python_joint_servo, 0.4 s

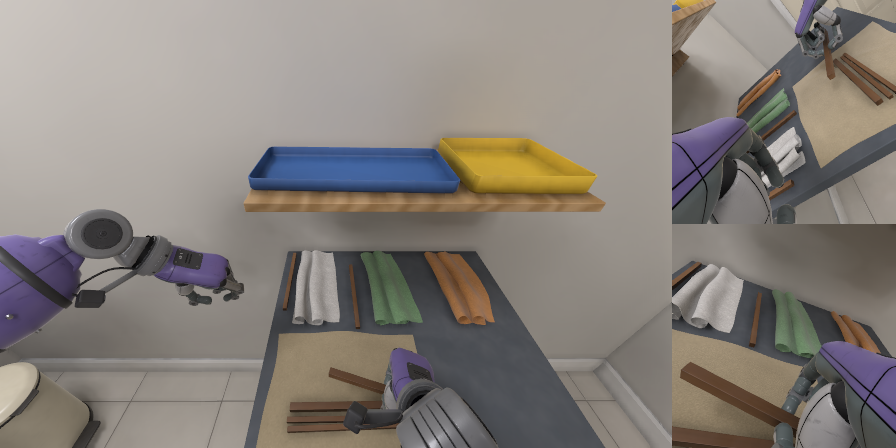R joints 23 17 -33 139 -14 -95 53, 373 -86 53, 6 16 -98, 95 -30 1, 2, tips 18 34 106, 19 57 108, 7 45 63, -10 43 56. L joints 72 60 -45 100 96 -66 -58, 504 227 127, 17 0 -99, -16 99 -3, 10, tips 18 -29 107, 18 -65 108, 6 -43 75, -10 -40 66. Torso joints 405. Base. Head 0 36. Camera 183 0 541, 81 0 -58, 0 -100 0
right.servo_j([0.394, 0.290, -0.571, 2.423, -0.250, -1.657, 0.932])
right.gripper.move(0.002)
right.move_thumb(0.018, 0.034, 0.106)
right.move_index(0.019, 0.057, 0.108)
right.move_middle(0.007, 0.045, 0.063)
right.move_ring(-0.010, 0.043, 0.056)
left.servo_j([1.255, 1.049, -0.780, 1.743, 1.670, -1.144, -1.015])
left.gripper.move(0.010)
left.move_thumb(0.018, -0.029, 0.107)
left.move_index(0.018, -0.065, 0.108)
left.move_middle(0.006, -0.043, 0.075)
left.move_ring(-0.010, -0.040, 0.066)
torso.move(0.405)
base.move(0.000, 0.000, 0.000)
head.move(0.002, 0.622)

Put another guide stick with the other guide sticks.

right.servo_j([0.407, 0.348, -0.658, 2.438, -0.124, -1.574, 0.822])
right.gripper.move(0.000)
right.move_thumb(0.018, 0.038, 0.104)
right.move_index(0.019, 0.052, 0.106)
right.move_ring(-0.010, 0.042, 0.056)
left.move_index(0.017, -0.065, 0.108)
head.move(0.004, 0.622)
